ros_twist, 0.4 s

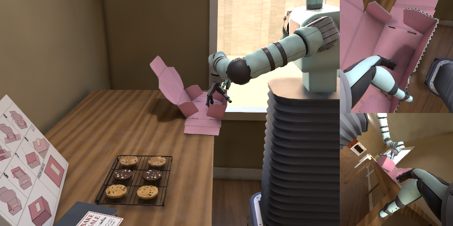R 372 -337 785, 25 66 -70, 25 66 71, 81, tips 13 -11 103, 18 88 105, 3 90 105. L 392 22 840, -49 20 -85, -79 31 53, 81, tips 14 8 104, 18 -89 104, 3 -87 106. Base. Camera 423 1488 1378, 13 -92 -37, -99 -12 -3

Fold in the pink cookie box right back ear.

right_twist: {linear: {x: -0.001, y: 0.000, z: 0.001}, angular: {x: 0.00, y: 0.00, z: 0.00}}
right_gripper: {position: 0.080}
right_thumb: {thumb_x: 0.000, thumb_y: 0.000, thumb_z: 0.000}
right_index: {index_x: 0.000, index_y: 0.000, index_z: 0.000}
right_middle: {middle_x: 0.000, middle_y: 0.000, middle_z: 0.000}
left_twist: {linear: {x: -0.001, y: 0.022, z: -0.010}, angular: {x: -0.13, y: -0.22, z: -0.45}}
left_gripper: {position: 0.080}
left_thumb: {thumb_x: -0.003, thumb_y: 0.007, thumb_z: -0.002}
left_index: {index_x: 0.000, index_y: 0.000, index_z: 0.000}
left_middle: {middle_x: 0.001, middle_y: -0.004, middle_z: -0.002}
cmd_vel: {linear: {x: 0.000, y: 0.000}, angular: {z: 0.000}}
